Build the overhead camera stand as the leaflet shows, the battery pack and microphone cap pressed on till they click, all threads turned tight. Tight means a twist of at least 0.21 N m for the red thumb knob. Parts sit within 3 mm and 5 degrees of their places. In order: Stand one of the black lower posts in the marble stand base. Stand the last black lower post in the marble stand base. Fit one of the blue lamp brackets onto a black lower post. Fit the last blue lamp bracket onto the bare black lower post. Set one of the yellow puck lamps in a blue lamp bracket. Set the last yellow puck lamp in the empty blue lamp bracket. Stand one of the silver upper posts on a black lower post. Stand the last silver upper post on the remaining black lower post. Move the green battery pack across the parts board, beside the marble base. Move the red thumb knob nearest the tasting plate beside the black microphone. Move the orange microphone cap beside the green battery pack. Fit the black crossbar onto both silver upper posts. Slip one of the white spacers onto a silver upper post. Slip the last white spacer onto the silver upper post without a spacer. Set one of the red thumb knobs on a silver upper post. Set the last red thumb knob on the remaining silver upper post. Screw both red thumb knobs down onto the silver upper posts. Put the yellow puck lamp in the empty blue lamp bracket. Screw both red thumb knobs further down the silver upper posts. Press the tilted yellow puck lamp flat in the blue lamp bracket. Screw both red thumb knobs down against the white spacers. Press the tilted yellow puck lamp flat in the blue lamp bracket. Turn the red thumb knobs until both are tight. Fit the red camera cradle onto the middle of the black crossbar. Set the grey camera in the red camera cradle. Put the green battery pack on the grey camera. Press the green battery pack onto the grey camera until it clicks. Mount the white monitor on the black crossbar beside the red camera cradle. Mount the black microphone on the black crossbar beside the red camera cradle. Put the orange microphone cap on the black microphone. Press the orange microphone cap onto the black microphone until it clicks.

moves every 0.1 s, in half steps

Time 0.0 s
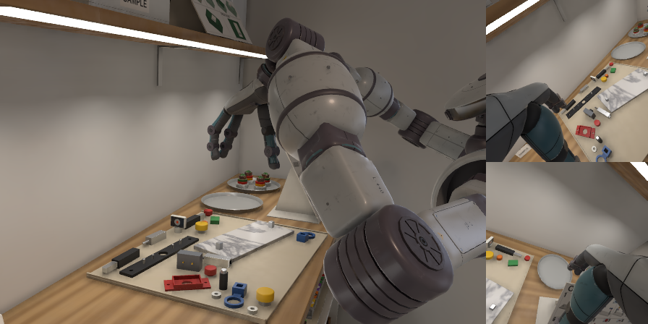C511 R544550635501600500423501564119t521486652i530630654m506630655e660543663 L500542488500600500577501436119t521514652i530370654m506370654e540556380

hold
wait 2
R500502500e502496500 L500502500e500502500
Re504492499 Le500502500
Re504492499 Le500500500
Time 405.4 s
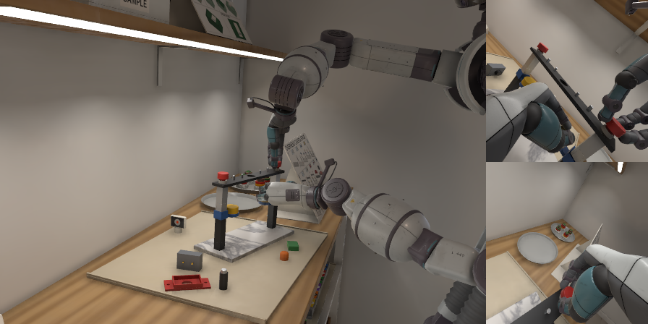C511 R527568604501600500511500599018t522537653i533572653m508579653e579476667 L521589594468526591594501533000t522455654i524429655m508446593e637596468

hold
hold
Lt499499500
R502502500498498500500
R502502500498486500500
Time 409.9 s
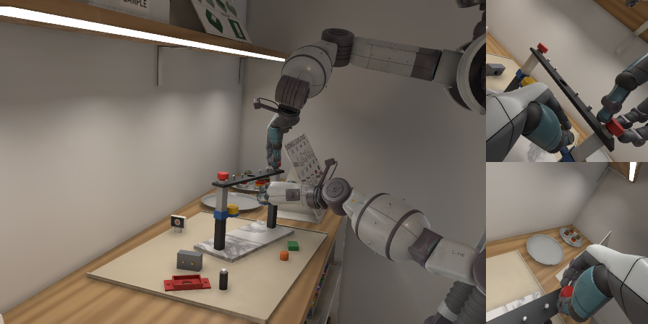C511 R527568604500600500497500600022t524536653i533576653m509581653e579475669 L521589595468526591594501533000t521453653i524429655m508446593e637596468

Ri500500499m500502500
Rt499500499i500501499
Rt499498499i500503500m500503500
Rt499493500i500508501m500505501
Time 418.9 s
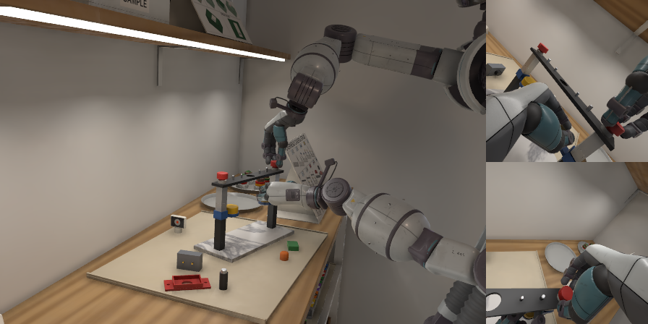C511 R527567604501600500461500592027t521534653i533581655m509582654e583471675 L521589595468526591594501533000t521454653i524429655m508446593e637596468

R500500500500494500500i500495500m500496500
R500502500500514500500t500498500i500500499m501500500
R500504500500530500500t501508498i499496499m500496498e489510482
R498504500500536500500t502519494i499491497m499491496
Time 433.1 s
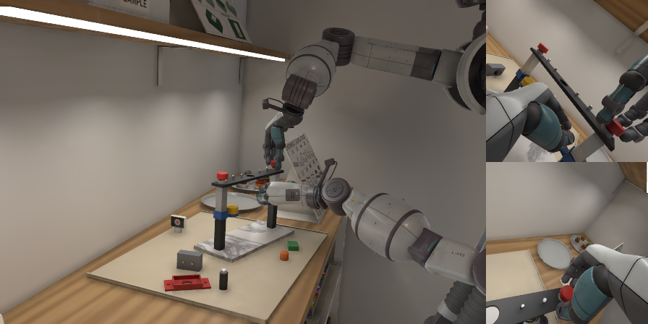C511 R527567604501600500475500597038t521529653i534587655m509588654e581473673 L521589595468526591594501533000t521454654i524429655m508446593e637596468

R500496500500468500500t500509500i500491500m500492500e513482521
R500500500500480500500t500505500i500495500m500490500
R500500500t500504500i500494500m500495500
R500504500498514500500t500505498i500498499m500499499
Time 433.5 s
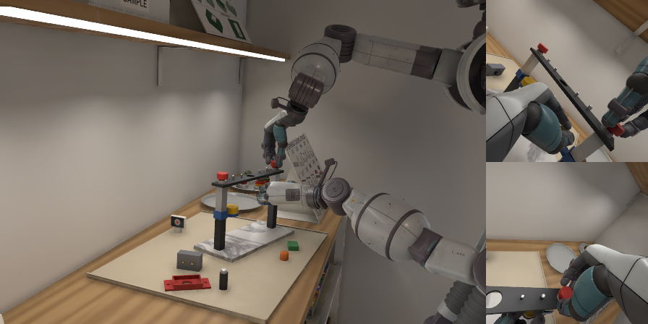C511 R527567604501600501460500592025t522534654i534580655m509580655e583471675 L521589595468526591594501533000t521454653i524429655m508446593e637596468

R500504500498530500500t501516495i499493498m499495497
R500506500500536500500t502526491i498490496m499490495
R500504500502534500500t503520494i499492497m499491496e488512477
R500504500500532498500t504520494i499492497m499490496 Lt500500501
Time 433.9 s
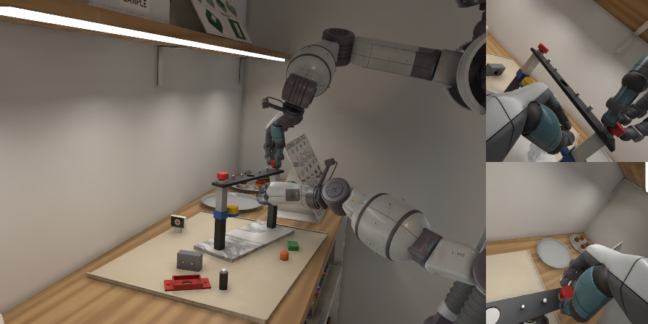C511 R527567604500600500482500598021t519538652i534577654m509581654e581474672 L521589594468526591594501533000t522454653i524429655m508446593e637596468

R500504502500530498500t506522493i498491497m499488495
R502504502500528500500t507525492i498490497m500487495
R502506502500526500500t509525492
R502506502500524500500e494506487
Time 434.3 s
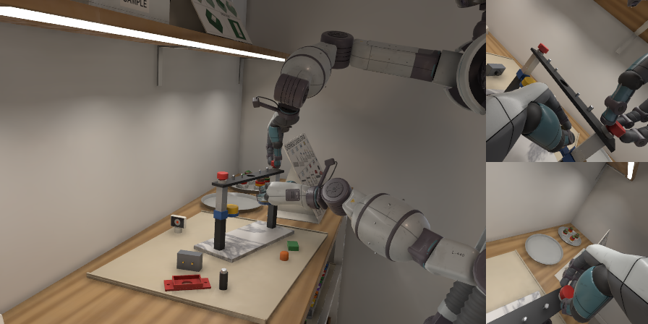C511 R527567604500600499502501600020t516538652i534576653m509581654e579477670 L521589594468526591594501533000t522454654i524429655m508446593e637596468

R502506502500520498500t511525492m499486495e495490483
R502506502502512498500
R502504502
R502502500500502500500
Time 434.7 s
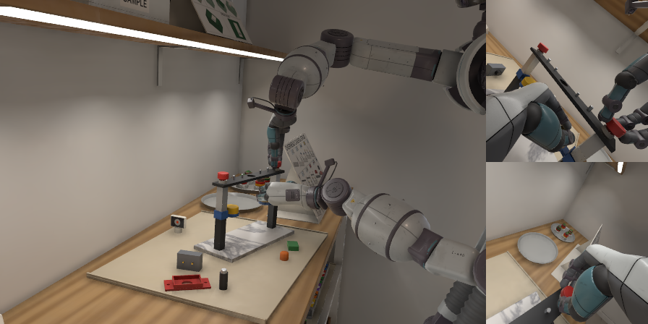C511 R527568604501600501511499599018t523538653i534574652m509580653e579476667 L521589594468526591594501533000t522454654i524429655m508446593e637596468

Lt499500499
R502502500498498500500
R502504500498486500500t503525491i498495499 Lt499500499
R502504500500474500500t502519494i499496499m499491497
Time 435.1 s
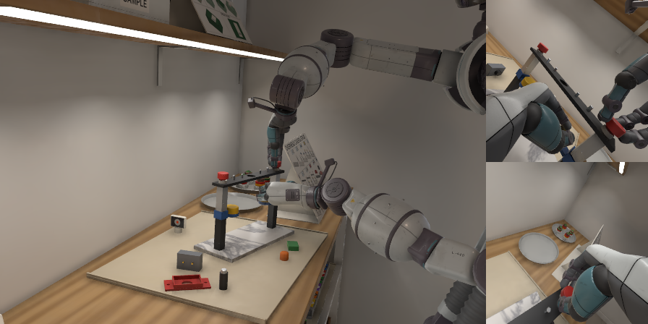C511 R527568604501600500507500600018t524538653i533574653m509579653e579476668 L521589594468526591594501533000t522454653i524429655m508446593e637596468

R502504500500478500500t500506498i500498499m500497499 Lt499500500
Rt499499500i500499499m500501500
Ri500500499
Rt499500500i500501500m500502500
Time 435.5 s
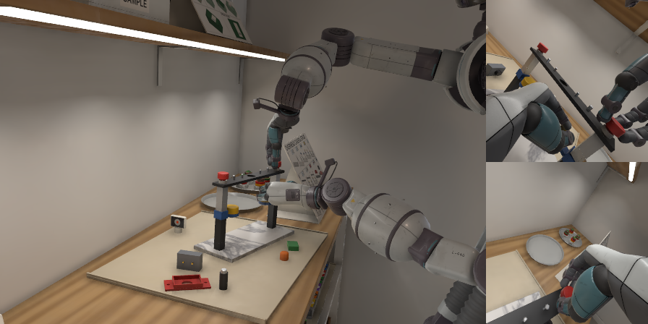C511 R527568604500600501497499600021t524536653i534575652m509580653e579475669 L521589595468526591594501533000t521454653i524429655m508446593e637596468

Rt499500500
Rt499497500i500503501m500503500
Rt498492500i500509501m500506500
Rt497491500i500512502m500506501
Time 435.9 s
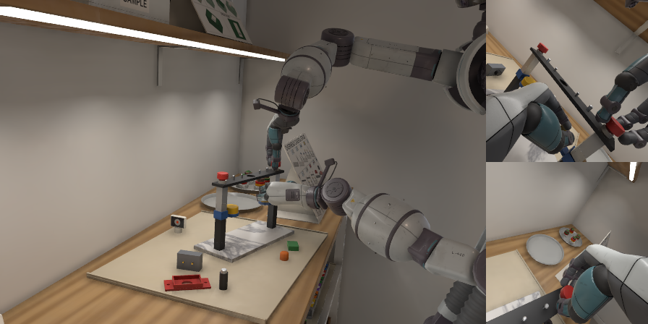C511 R527568604501600500497500600029t524533653i534579653m509584653e579475669 L521589595468526591594501533000t521454653i524429655m508446593e637596468

Rt498495500i500509501m500503501
R500500500500498500500t499499500i500503501m500501501 Lt499500501
R500500500500486500500 Lt500500501
R500500500500472500500e508482512
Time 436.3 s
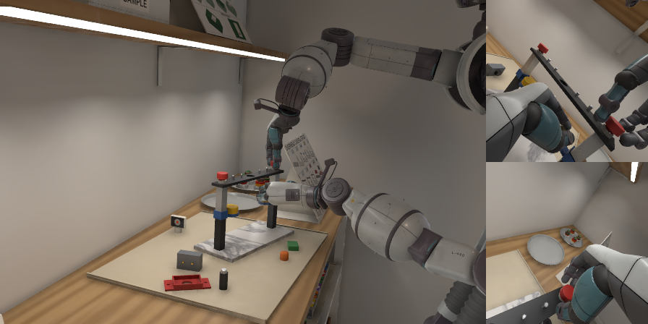C511 R527568604501600500493500600039t522528653i534587655m509587655e580474669 L521589594468526591594501533000t521454654i524429655m508446593e637596468

R500494500500466500500
R502488500500466500500t500502500i500498500m500498500
R502492500498466500500t500505500i500495500m500495500
R500496500498468500500t500508500i500492500m500492500
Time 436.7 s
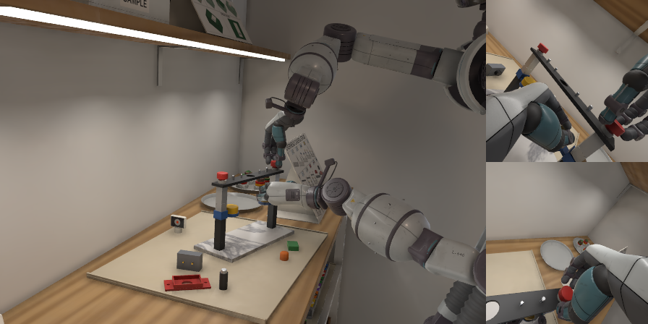C511 R527567604501600500469500595035t522530653i534585655m509585655e582470673 L521589594468526591594501533000t521454654i524429655m508446593e637596468

R500500500500480500500t499510500i500495500m500495500 Lt500500499
R500500500500494502500t499503500i500494500m500495500
R498502500500514502500t500502499i500498499m500498499e496502491
R498504500500530500500t501512496i499493498m500493497
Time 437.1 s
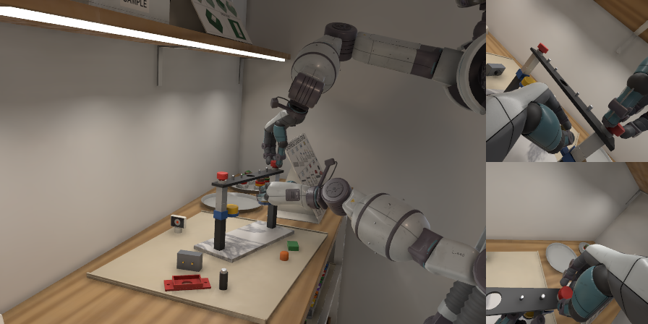C511 R527567604500600500464500593025t521534653i534579655m509580655e583470674 L521589595468526591594501533000t521454653i524429655m508446593e637596468

R500506500500536498500t502524492i498490496m499489495
R500506498500534498500t503526492i498489497m499487495
R500504500500532500500t505525492i498489497m499486495
R500504502500530500500e491510484
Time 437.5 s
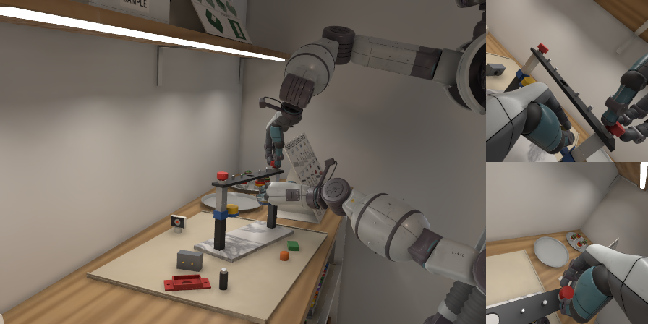C511 R527567604501600500488500599020t518537652i534576654m508580654e580473671 L521589594468526591594501533000t521454653i524429655m508446593e637596468

R500506502500528500500t508525492
R502506500500526498500m500486494
R502506500500524498500
R502506502500520498500
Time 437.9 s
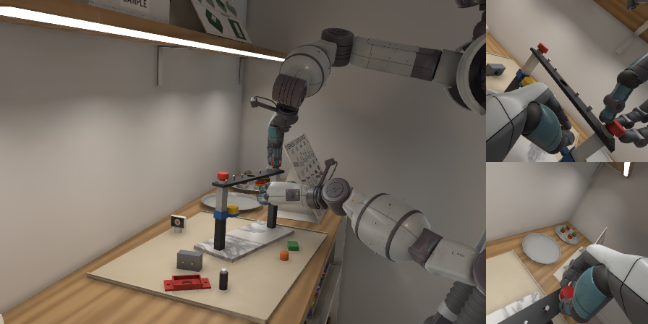C511 R527567604501600500506500600020t519537652i534575653m509580654e579475668 L521589594468526591594501533000t522454653i524429655m508446593e637596468

R500506502500512500500
hold
Rt509526491 Lt499500501
R502504500500502498500
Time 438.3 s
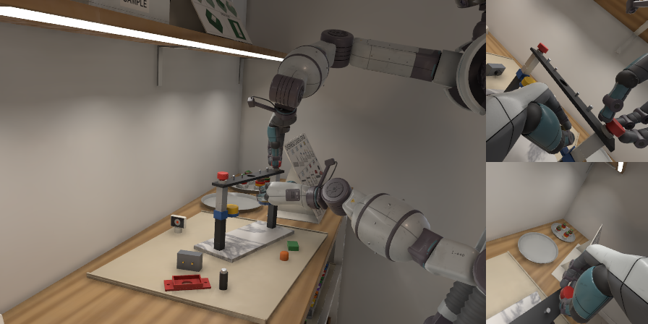C511 R527568604500600500511500599020t519537652i533574653m509580654e579476668 L521589594468526591594501533000t522454653i524429655m508446593e637596468

hold
Rt503525492i499494498
Lt500500499
hold
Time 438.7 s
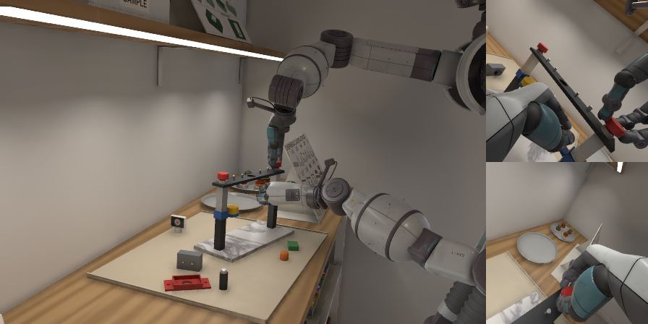C511 R527568604501600500511500599017t526538652i533573653m509579654e579476667 L521589595468526591594501533000t522454653i524429655m508446593e637596468

R502504500500498500500t500524492
R502504500500486500500
R502506500500474500500t499519494i499496499m499489496
R504506501498478500500t500507498i500498500m500496499
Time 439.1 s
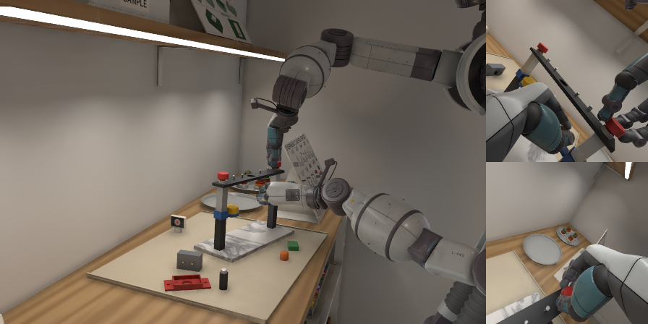C511 R527568604501600501500499600017t527538652i533573653m508579653e579475668 L521589594468526591594501533000t522454653i524429655m508446593e637596468

R502504500498490500500t499500500i500500499m500501500
R502504500t499499500i500500499
Rt499499500i500501500m500502500
hold
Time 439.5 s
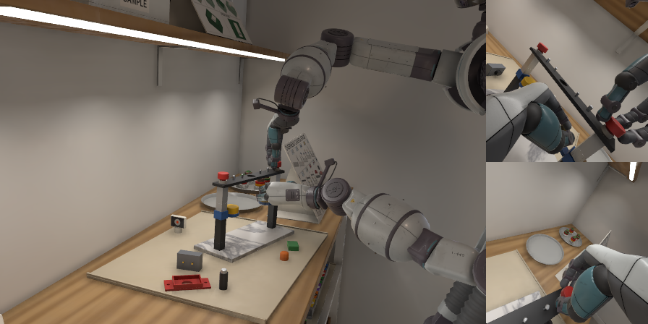C511 R527568604501600500498500600021t527536653i534575653m509581654e579475669 L521589595468526591594501533000t522454653i524429655m508446593e637596468

Rt499498499i500503500m500503500
Rt497493500i499509500m500506500 Lt499500501
Rt495491501i499513501m500506501
Rt496494501i500511502
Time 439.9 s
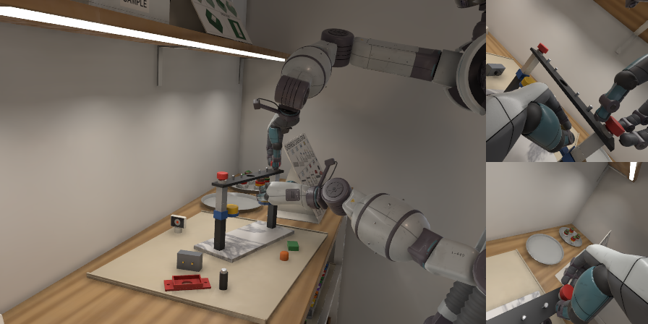C511 R527568604501600500498500600037t523529653i533586654m509587654e579475669 L521589595468526591594501533000t521454654i524429655m508446593e637596468

R500500500500498500500i500504501
R500500500500486500500t499500500e504488503
R500500500500474500500i500499500 Lt500500499
R500494500500468500500
